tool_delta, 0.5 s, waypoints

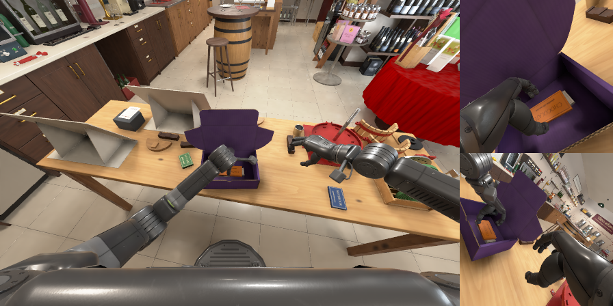R 256 462 351, -20 94 28, -53 -34 77, 51, tips 15 14 124, 24 80 126, 6 80 125, -10 40 66, -21 39 60. L -4 592 394, 0 100 0, -5 0 -100, 66, tips 15 -6 125, 23 -87 125, 7 -87 125, -10 -40 66, -21 -39 59. Base. Head 0 52. Camera 1463, 0 78 62, 100 0 0

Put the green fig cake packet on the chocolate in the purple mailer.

R500500500500500500501t500499500i500500500m500500500r500500500l500500500 L501502449500500499501t500500500i500500500m500500500l500500500 B500500500
